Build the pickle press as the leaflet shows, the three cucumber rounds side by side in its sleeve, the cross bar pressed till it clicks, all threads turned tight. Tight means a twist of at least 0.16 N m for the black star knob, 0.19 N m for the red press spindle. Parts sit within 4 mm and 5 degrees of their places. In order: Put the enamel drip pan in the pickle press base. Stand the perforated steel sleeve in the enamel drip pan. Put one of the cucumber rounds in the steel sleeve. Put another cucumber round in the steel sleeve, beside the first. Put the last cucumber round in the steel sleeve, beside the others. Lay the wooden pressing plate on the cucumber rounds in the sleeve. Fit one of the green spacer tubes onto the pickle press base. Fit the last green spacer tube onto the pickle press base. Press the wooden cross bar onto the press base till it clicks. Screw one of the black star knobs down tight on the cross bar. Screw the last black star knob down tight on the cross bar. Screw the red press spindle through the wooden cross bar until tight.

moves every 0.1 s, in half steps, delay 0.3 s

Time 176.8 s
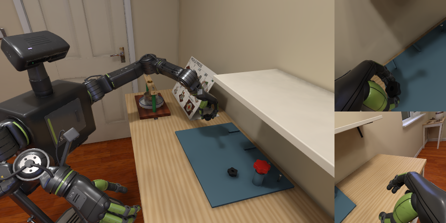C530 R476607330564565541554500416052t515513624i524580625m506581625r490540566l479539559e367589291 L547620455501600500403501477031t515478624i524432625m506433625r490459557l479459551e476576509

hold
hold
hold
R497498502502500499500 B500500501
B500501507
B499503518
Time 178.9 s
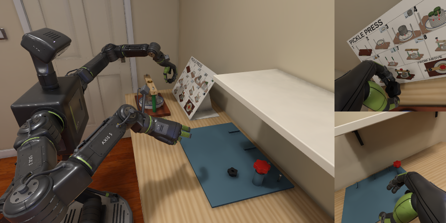C530 R510607406533564569590500457052t515513624i524580625m506581625r490540566l479539559e438589315 L502612549500600500421500438031t515478624i524432625m506433625r490458556l478458551e410573560

hold
hold
hold
hold
hold
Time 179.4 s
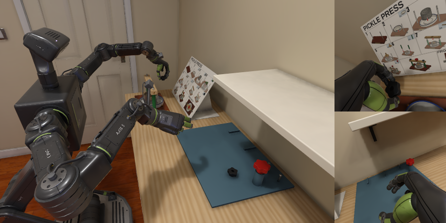C530 R511607417528564571593500463052t515513624i524580625m506581625r490540566l479539559e445589321 L493612559500600500426500433031t515478624i524432625m506433625r490458556l478458551e401573564

R511506495493496500500t500496500i500504500m500504500
R528516488487492502500
R545526484482488503500
R554532479475486503500
R558536479472484502500
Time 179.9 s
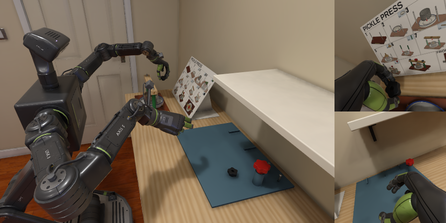C530 R512608416527566570593500464054t515512624i524581625m506581625r490540566l479539559e445589321 L493612559500600500426500433031t515478624i524432625m506433625r490458556l478458551e401573564

R560538478472484502500
R560538478470484502500
R560538478470484502500
R560538478470482502500e532492532
R560538478472482502500e536492538
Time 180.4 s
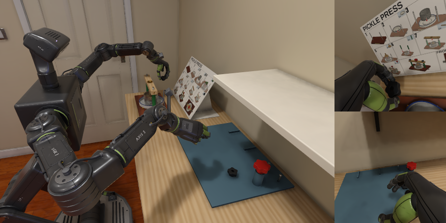C530 R527618410516581556597496478060t515509624i524584625m506584625r490540566l479539559e451589325 L493612559500600500426500433031t515478624i524432625m506433625r490458556l478458551e401573564

R560538478471484501500e535496539
R560542478470484502500
R560540478470484502500
R560540478470484502500
R558538479472484502500
